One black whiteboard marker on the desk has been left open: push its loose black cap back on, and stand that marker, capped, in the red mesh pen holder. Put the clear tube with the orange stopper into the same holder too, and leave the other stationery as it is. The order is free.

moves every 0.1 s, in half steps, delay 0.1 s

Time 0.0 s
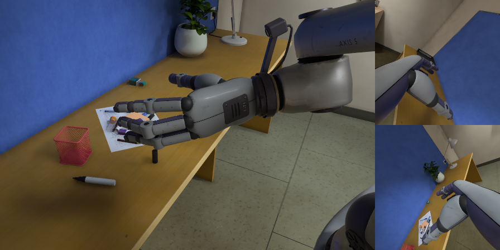C533 R581551441405529512517514598106t516488636i528615637m506616638r482616634 L486554352417520553552493585106t517512636i528385637m505384638r482384634

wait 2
Lr501510502
Lr504541499
Lr506569479
Lr505569459
Lr503542463
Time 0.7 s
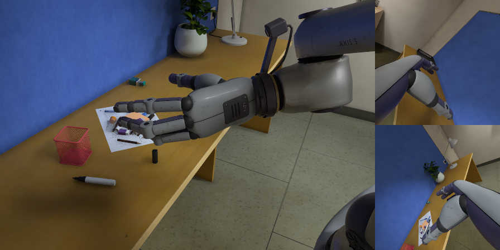C533 R581551441405529512517514598106t516488636i528615637m505616638r482616634 L486554352417520553552493585106t517512636i528385637m505384638r487440626

hold
Lr500505490
Lr500503491
R490506499500500498500t500506501i499494501m500494500r501494500 L496504506498500496500t500494501i499506501m500506500r500502493
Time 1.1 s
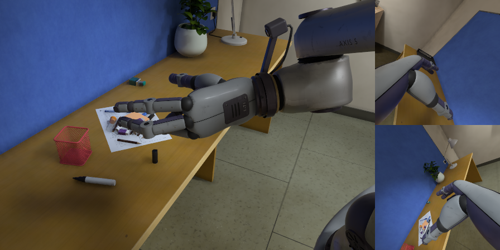C533 R581551441405529512517514598106t516488636i528615637m505616638r482616634 L486554352417520553552493585106t516512636i528385637m505384638r489468594

R476514499500498492500t500511501i499489501m500488500r501488500 L489512513495498490500t500489501i499511501m500512500
R456526499499496486500t500511501i499487500m500488500r501488500 L479524525493496484500t500488501i499512500m500512500
R440540497499494480500t500512500i499490500m500488500r501489500 L474534536489496479500t500488500i499510500m500512500
R424548494499492478500t500511500i499490500m500488500r501489500 L466542544486494473500t500489500i499510500m500512500
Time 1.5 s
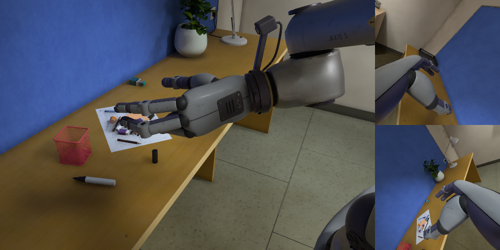C533 R574555441407536510516513598088t517499637i527602638m505604638r483604634 L483558356419529550550492586088t517501637i527397638m505396638r489469588

R420552495499492478500t500511500i499489500m500488500r501489500 L465546546484494471500t500489500i499511500m500512500
R414556495501492476500t500511500i499490500m500488500r501489500 L461550548484496471500t500488500i499510500m500512500
R414556495501490476500t500510500i499490500m500488500r501488500 L461552548486496469500t500489500i499510500m500512500
R414558495501490478500t500509500i499489500m500489500r501488500 L461552548486494469500t500490500i499511500m500512500
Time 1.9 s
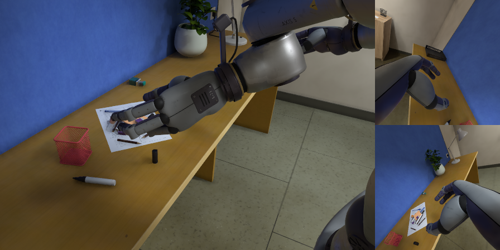C533 R557567439415552505512510599060t517513637i526590638m506589638r485590634 L476570365425552542544491589060t517487637i526410638m506411638r489469588

R416558495501492480500t500509500i500495500m500495500r500495500 L461552548486496471500t500491500i499512500m500511500
R416558495503492480500t500502500i499494500m500496500r500496500 L461552548488496473500t500491500i499506500m500505500
R418558495503492480500t500503500 L461552546488496471500t500501500m500501500
R416560495503490482500i500496499 L461554546486496471500t500493499i500506499m500506499r500501498
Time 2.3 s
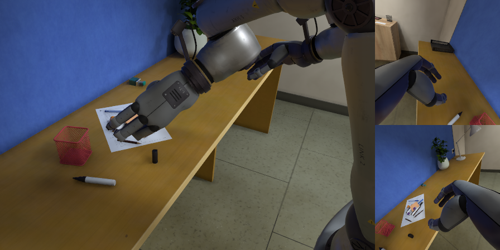C533 R539581438424566501507507599044t517521637i525581638m505581638r485582634 L468582376437571533538491592038t517476637i525421638m505422638r489469588

R415560493503490482500t500509499i500495499m500497499 L461556546488498471500t500498500i500503500m500502500r500501500
R417560493503490484500t500502500i500499500m500499500 L461558546488498471500t500495499i500504499m500503499
R417560493503490484500i500502500m500501500 L460558544488498471500t501488497i500506498m500505498r500501496
R420560495503490484500 L462558544488498473500t500499500i500499500m500499500r500499500
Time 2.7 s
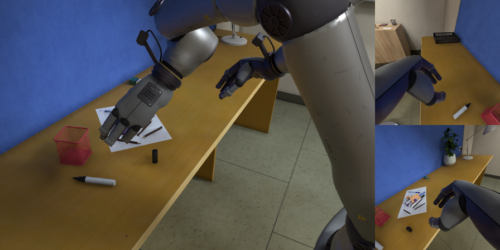C533 R521594436434575497501505600036t517525637i525577638m506578638r486580634 L460595385455586524534492594030t517472636i525425638m506426637r489470588

R417562493503490484500 L462562544490498471500t500503501r500499501
R417562493505490484500 L462564544490498471500
R417562493505490486500 L464566542490498471500
R421562493505490486500 L466568542488500471500
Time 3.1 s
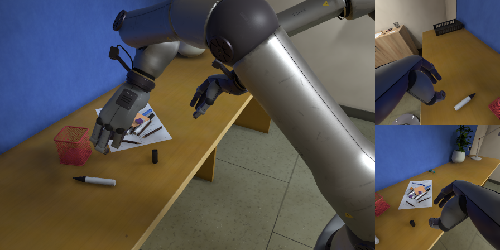C533 R503608435446584495494502600040t516524637i525580638m506580638r486580634 L452609394475596516530492595032t517472637i525424638m505425637r489469588

R421562491505490486500 L466572542488500473500
R425558490505490486500 L472574540489500477500
R433552490503492488500 L478572533489502481500
R445546491501496490500 L486568529489502487500
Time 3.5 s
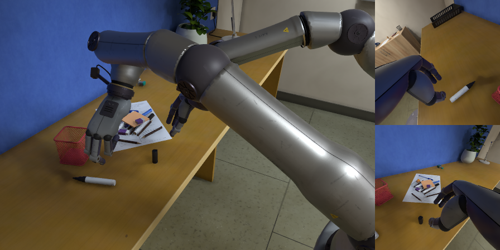C533 R487622433456590495487500599040t516524637i525580638m506580638r486580634 L447625402495600507528495596032t517473637i525424638m506425638r489469588

R463538492502498494500 L495560520490502497500
R478532495 L499548512492502500500
R490530499 L498536506
R496522500 L498522502
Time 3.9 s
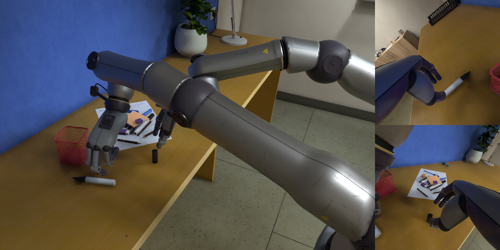C533 R480630431460592495485499599040t516524637i525580638m505580638r486580634 L446637406500600500530500595032t517473637i525424638m506425638r489469588

L498508500
R500500500500500500500
hold
hold
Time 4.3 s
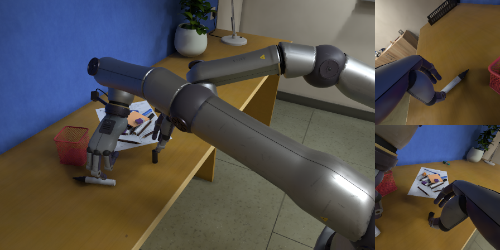C533 R480632431460592495486499599040t516524637i525580638m505580638r486580634 L446639406499600500530500595032t517473637i525424638m505425638r489469588

R494510498500500498500 L500510498
R488524495500502496500 L498528498
R488538495 L498542498
R492544496500502498500 L498546498
